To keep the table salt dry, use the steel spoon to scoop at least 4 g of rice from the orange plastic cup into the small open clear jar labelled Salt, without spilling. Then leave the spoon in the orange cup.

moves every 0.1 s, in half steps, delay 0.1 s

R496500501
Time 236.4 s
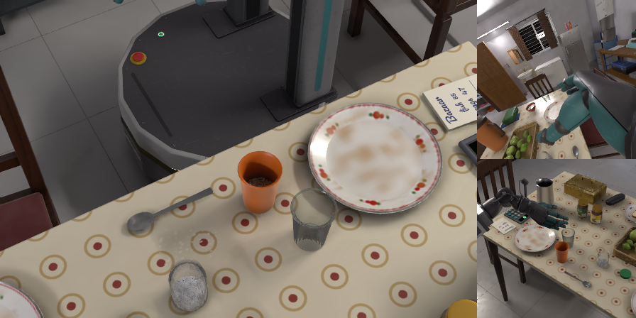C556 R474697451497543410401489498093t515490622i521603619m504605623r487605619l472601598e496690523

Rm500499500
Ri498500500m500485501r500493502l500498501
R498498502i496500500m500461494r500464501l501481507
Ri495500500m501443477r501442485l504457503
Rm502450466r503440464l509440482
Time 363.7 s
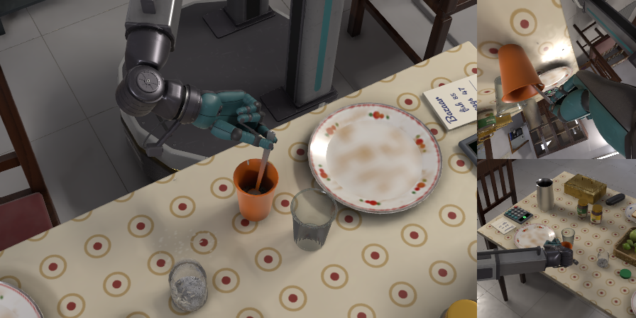C556 R513774443586506449537563569000t515542622i523555621m507552623r492529564l483531557e463746476

hold
hold
hold
hold
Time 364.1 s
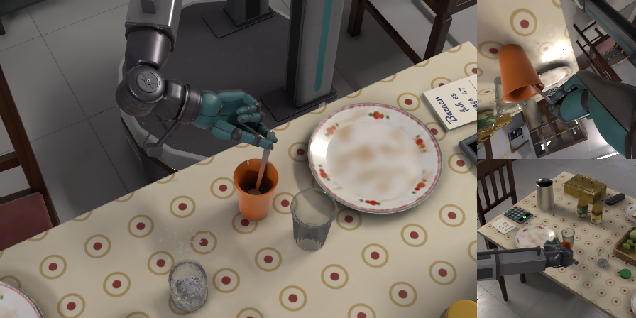C556 R513774443586506449537563569000t515542622i523555621m507552623r492529564l483531557e463746476

hold
hold
hold
hold
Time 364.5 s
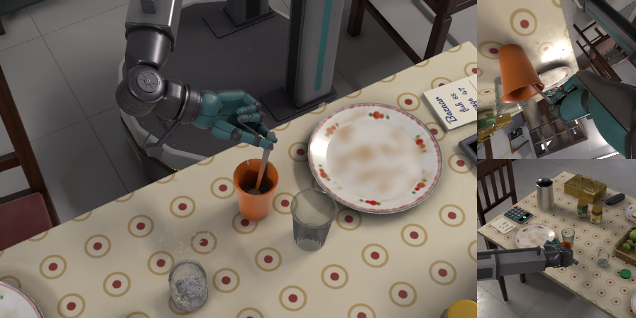C556 R513774443586506449537563569000t515542622i523555621m507552623r492529564l483531557e463746476

hold
hold
hold
hold
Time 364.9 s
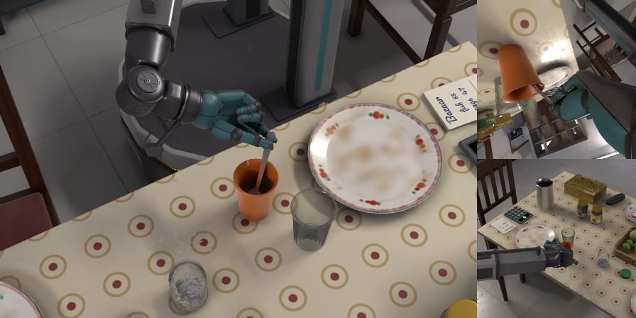C556 R513774443586506449537563569000t515542622i523555621m507552623r492529564l483531557e463746476

hold
hold
hold
hold
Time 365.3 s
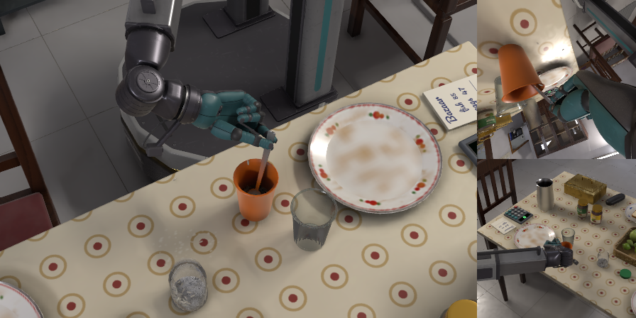C556 R513774443586506449537563569000t515542622i523555621m507552623r492529564l483531557e463746476

hold
hold
hold
hold
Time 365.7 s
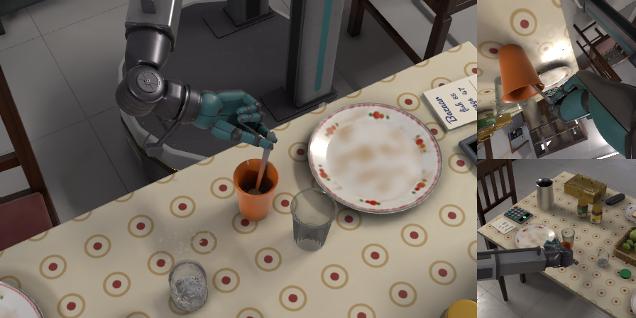C556 R513774443586506449537563569000t515542622i523555621m507552623r492529564l483531557e463746476

hold
hold
hold
hold
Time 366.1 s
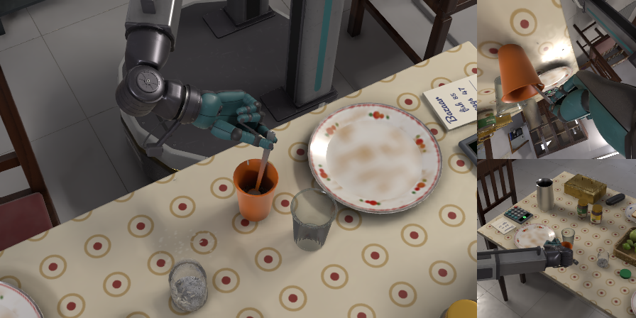C556 R513774443586506449537563569000t515542622i523555621m507552623r492529564l483531557e463746476

hold
hold
hold
hold
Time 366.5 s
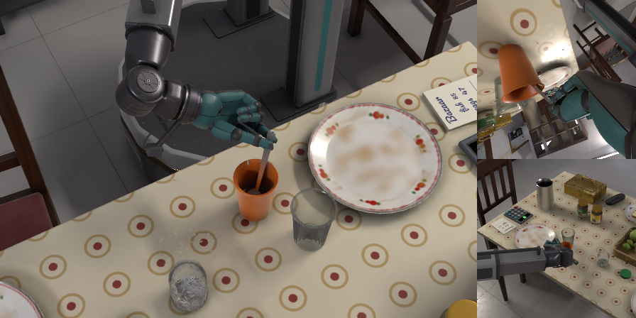C556 R513774443586506449537563569000t515542622i523555621m507552623r492529564l483531557e463746476

hold
hold
hold
hold
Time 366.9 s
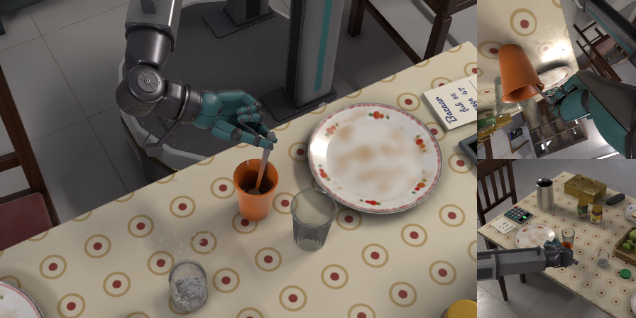C556 R513774443586506449537563569000t515542622i523555621m507552623r492529564l483531557e463746476

hold
hold
R499496504496500501500
R508484520480504508500
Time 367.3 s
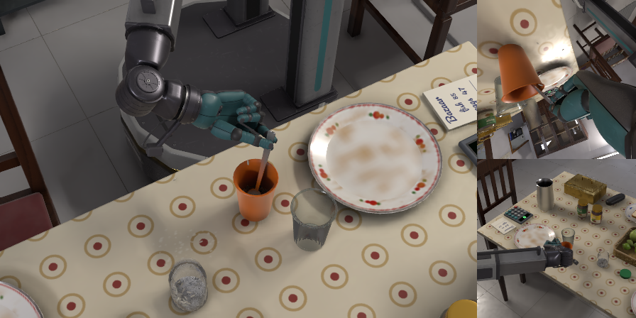C556 R513774443586506449537563569000t515542622i523555621m507552623r492529564l483531557e463746476

R518476540460508518500
R525490560430504533500
R527516571409498545500
R518538565398492549500
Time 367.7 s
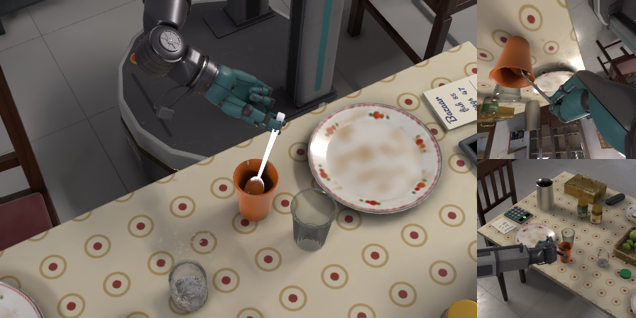C556 R517772452584500445524590537000t515543622i523556621m507552623r492529564l483531557e469741493

R506548552401488546500
R495540536428486533500
R490522518457488520500
R491508506480494508500
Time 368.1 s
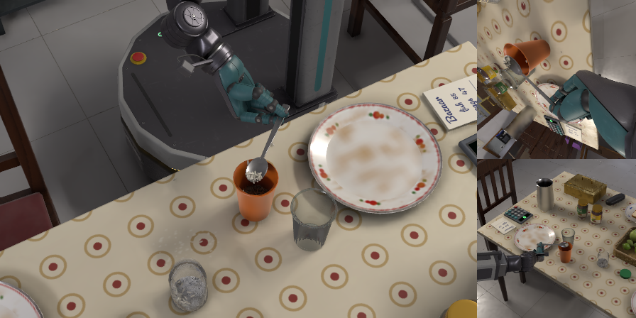C556 R519780462589492456497598478000t515543622i523556621m507552623r492529564l483531557e476749517

hold
hold
hold
hold
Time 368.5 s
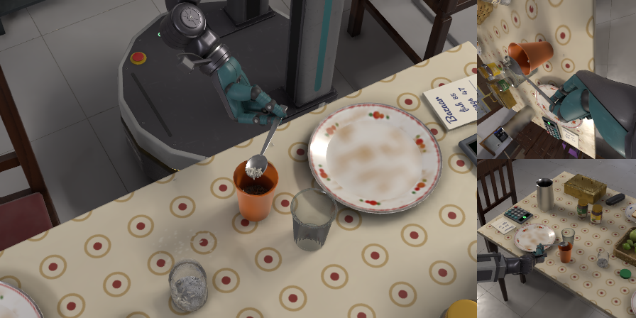C556 R518781462590492457496596473000t515543622i523556621m507552623r492529564l483531557e476751519

hold
R490498500499492504500
R482498496500486508500
R471498484499484506500
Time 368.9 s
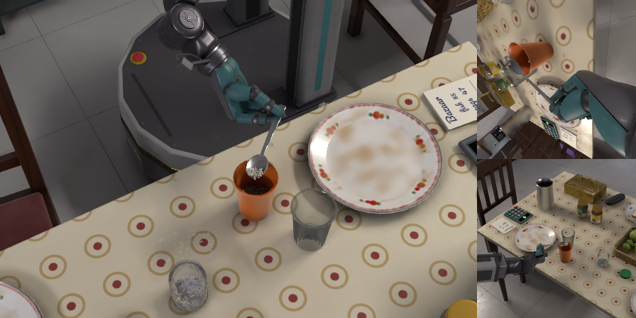C556 R517781462592494461495596473000t515543622i523556621m507552623r492529564l483531557e475751518

R461500472500486502500
R446500455500484500500
R434498440500480500500
R423498427500478500500
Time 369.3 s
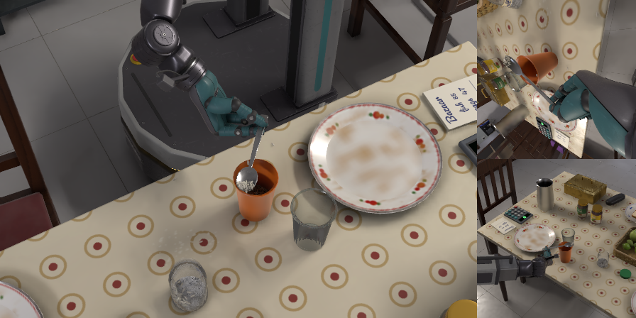C556 R508781455596496472496596472000t515543622i523556621m507552623r492529564l483531557e466750507

R420500419500482500500
R431502415498494500500
R449504416498508500500
R468510424500520500500
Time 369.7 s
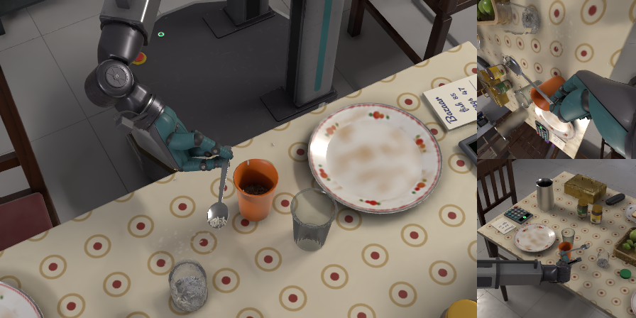C556 R493781438598496481499596472000t515543622i523556621m507552623r492529564l483531557e451751485

R483514431500526500500
R493514445500526500500
R500510459500526500500
R509506475500524500500
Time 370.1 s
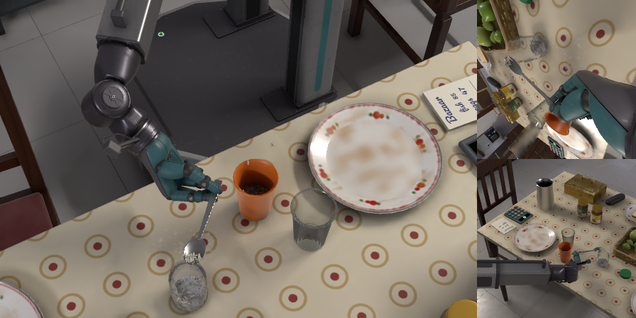C556 R490784423594496465494596473000t515543622i523556621m507552623r492529564l483531557e450754477

R517498487502522498500
R520476492522522490500
R520452490543524478500
R518436479560524467500
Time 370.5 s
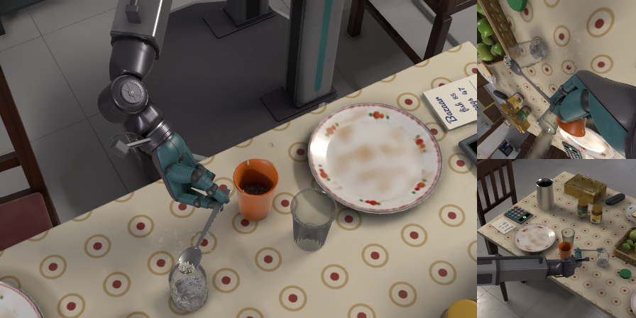C556 R494782419586497450495599485000t515543622i523556621m507552623r492529564l483531557e456752477

R513428468567526458500
R499428453571526453500
R487432442567526448500
R472442437564524447500
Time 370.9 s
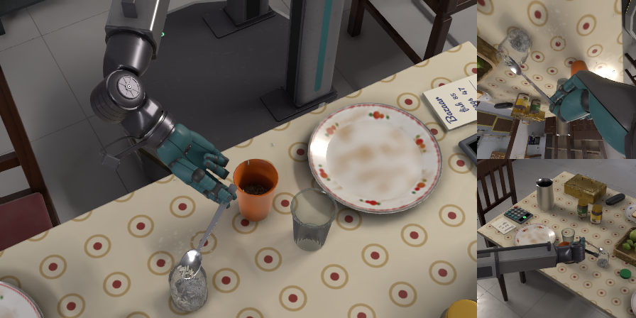C556 R495767411574502433526591532000t515543622i523556621m507552623r492529564l483531557e457738466

R463452438560522447500t505542469
R460462443549520451500
R460472453539520457500
R473482472524516470500
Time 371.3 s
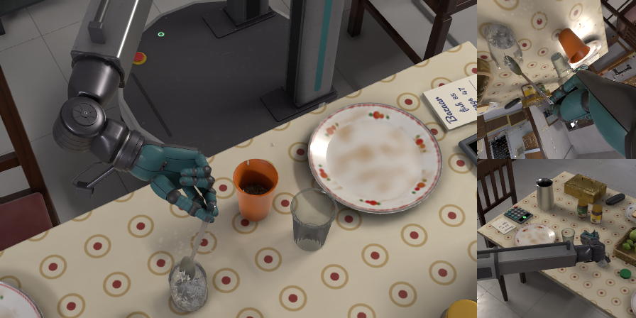C556 R488758397564506424561556556000t515543622i523555621m507552623r492529564l483531557e446733448

R486486487
R503478507493498505500
R518464524484492517500
R530454543482490521500
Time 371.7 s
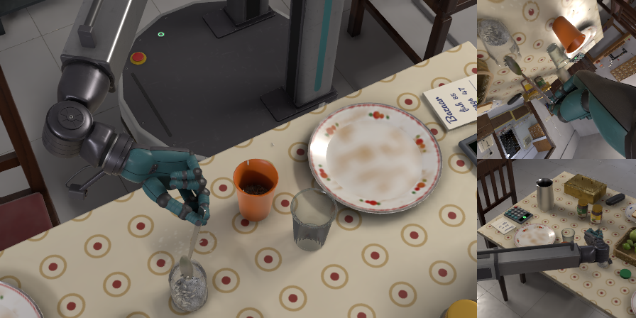C556 R487753396562506422566550556000t515543622i523555621m507552623r492529564l483531557e442732445

R539452559482492519500
R553462582489492512500
R563472602495492505500
R571486616498490500500
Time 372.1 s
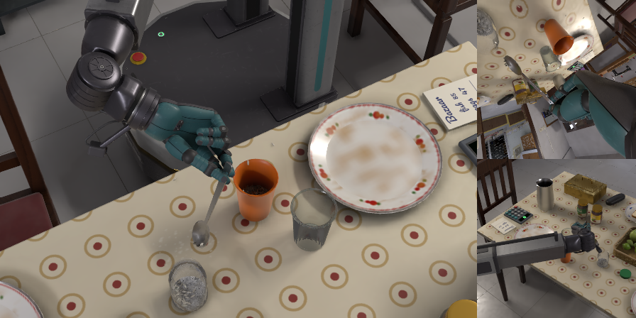C556 R497745410566506425556563554000t515543622i523555621m507552623r492529564l483531557e452721458

R571494622503486496500
R564508617505484495500
R555522601507484493500
R535540570507484493500
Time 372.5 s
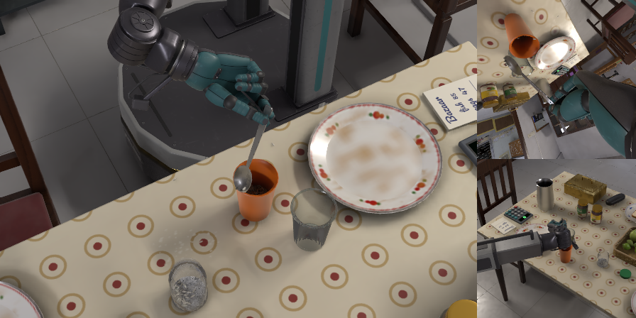C556 R512745436572506431552561560000t515543622i523556621m507552623r492529564l483531557e463721479

R516556542507484493500
R499566516507484495500
R489570502505486497500
R485562493505486497500
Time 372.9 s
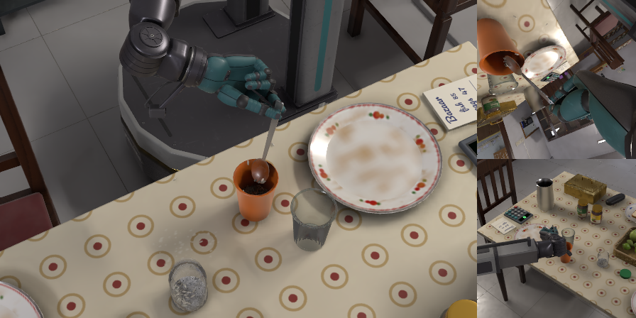C556 R515757444580506440548556568000t515543622i523556621m507552623r492529564l483531557e465731483

R485552491504486499500
R489544494497490504500
R494540499488496508500
R495536497488500508500
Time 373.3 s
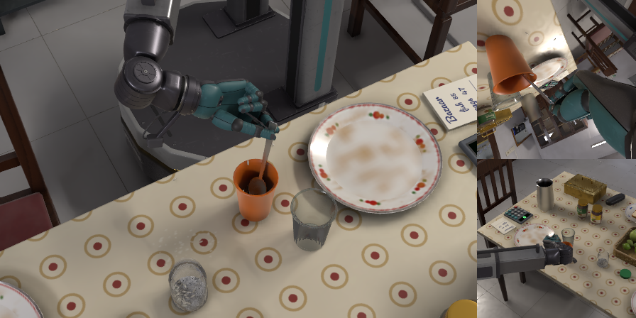C556 R513769443584506446542556571000t515543622i523555621m507552623r492529564l483531557e463742477

R493534493491502506500
R495520495
R496506497
hold
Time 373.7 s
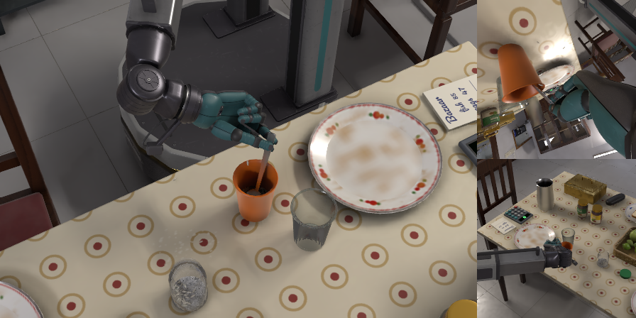C556 R513774442584505446540562568000t515543622i523555621m507552623r492529564l483531557e463746477

hold
R498498502
hold
hold
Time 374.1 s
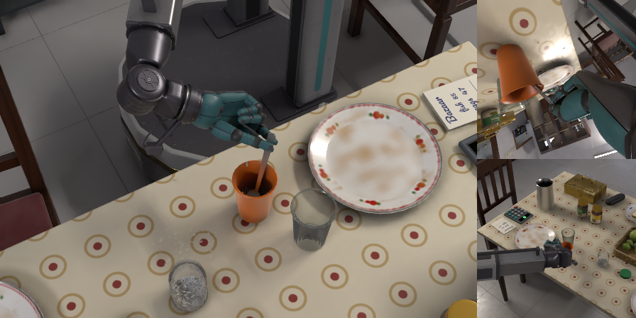C556 R513774442584506445540562568000t515543622i523555621m507552623r492529564l483531557e463746477

hold
hold
hold
hold
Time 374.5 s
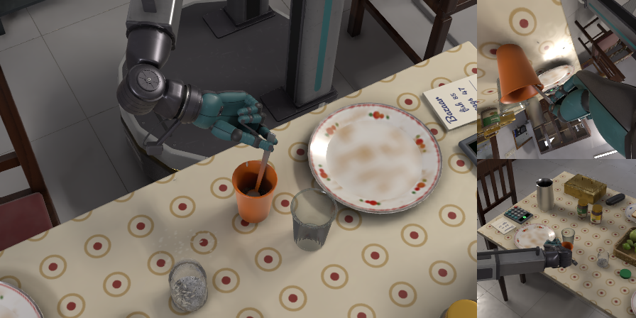C556 R513774442584506445540562568000t515543622i523555621m507552623r492529564l483531557e463746477

hold
hold
hold
hold
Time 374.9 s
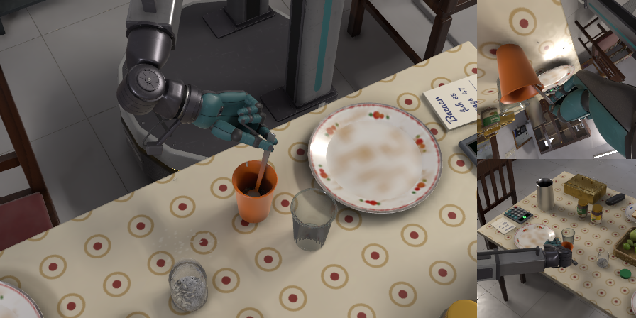C556 R513774442584506445540562568000t515543622i523555621m507552623r492529564l483531557e463746477

hold
hold
hold
hold
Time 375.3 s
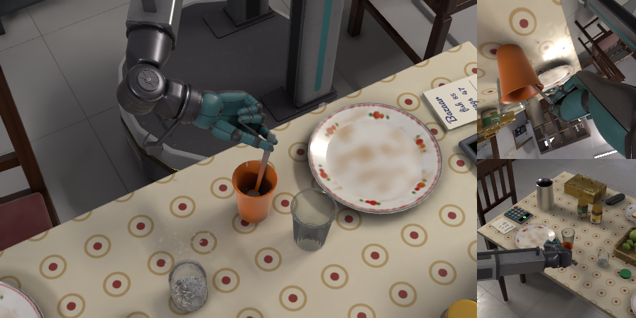C556 R513774442584506445540562568000t515543622i523555621m507552623r492529564l483531557e463746477

hold
hold
hold
hold
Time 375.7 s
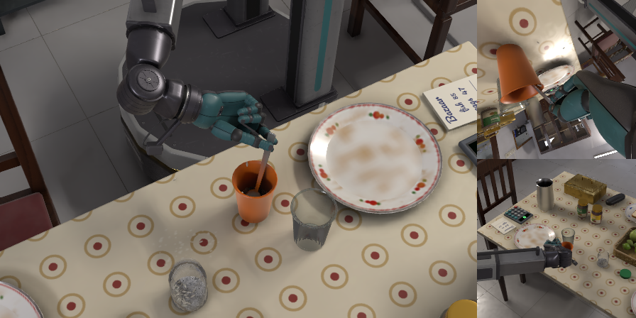C556 R513774442584506445540562568000t515543622i523555621m507552623r492529564l483531557e463746477

hold
hold
hold
hold
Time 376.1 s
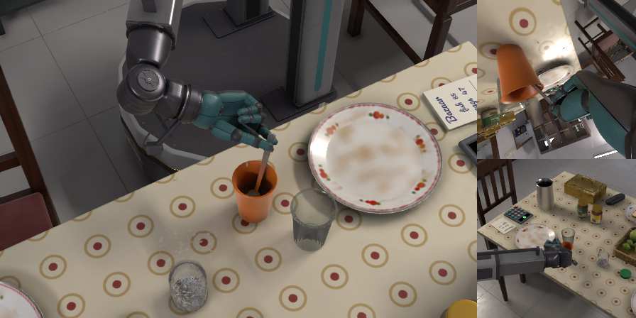C556 R513774442584506445540562568000t515543622i523555621m507552623r492529564l483531557e463746477

hold
hold
hold
hold
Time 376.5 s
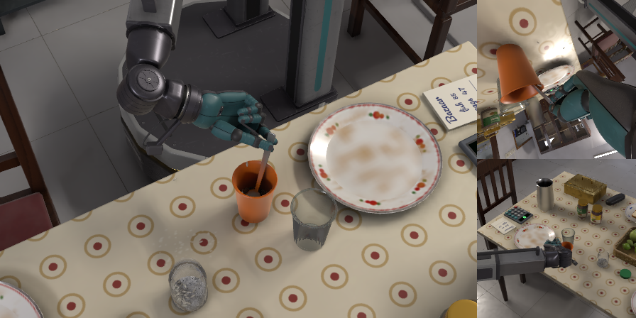C556 R513774442584506445540562568000t515543622i523555621m507552623r492529564l483531557e463746477

hold
hold
hold
hold
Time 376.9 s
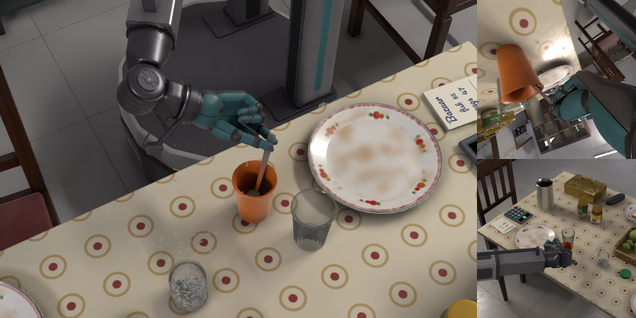C556 R513774442584506445540562568000t515543622i523555621m507552623r492529564l483531557e463746477

hold
hold
hold
hold
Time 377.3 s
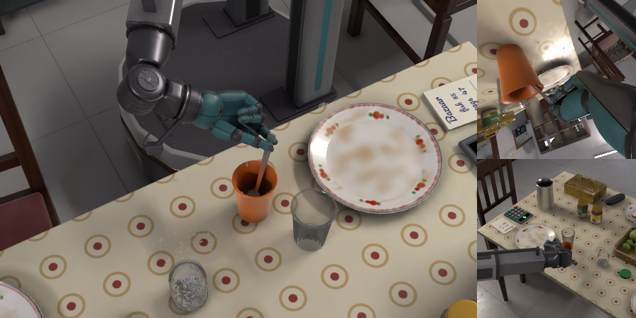C556 R513774442584506445540562568000t515543622i523555621m507552623r492529564l483531557e463746477

hold
hold
R506484520477502512500
R517474540453504523500
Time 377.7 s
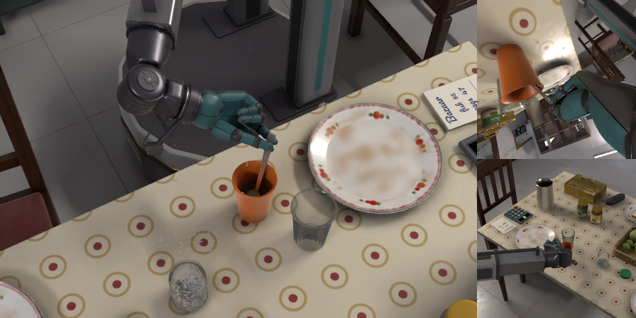C556 R513774442583505445539564566000t515543622i523556621m507552623r492529564l483531557e463746477

R525490558427500537500
R528516567411496549500
R520538565402492552500
R509548555403488548500
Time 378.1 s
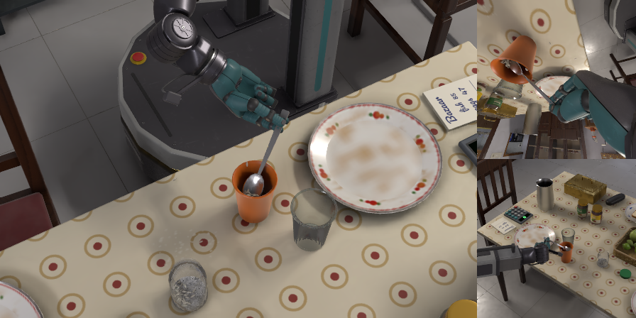C556 R519774454584498445515597519000t515543622i523556621m507552623r492529564l483531557e473741501

R497538536427486537500
R490520518459488522500
R491508506482494509500
hold
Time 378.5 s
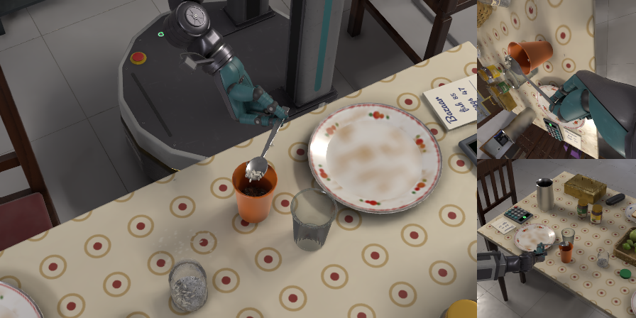C556 R519781461589494456494596474000t515543622i523556621m507552623r492529564l483531557e477750518

R498500502500500500500
hold
R498498500
hold
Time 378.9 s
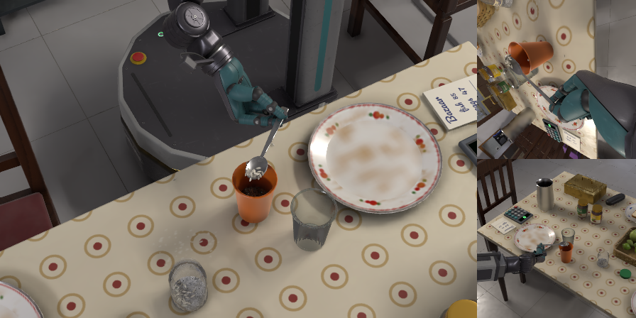C556 R519781461590494456494596473000t515543622i523556621m507552623r492529564l483531557e477751519

hold
hold
R490498500498494502500
R480498496496488501500
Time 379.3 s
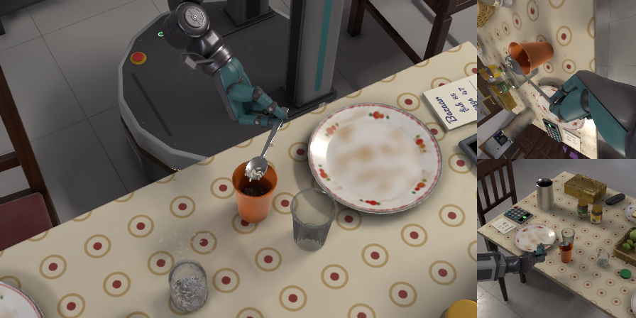C556 R519781461590494456494596473000t515543622i523556621m507552623r492529564l483531557e477750519

R467498483496484501500
R456498473498480500500
R443500458500480500500
R432500444500480500500
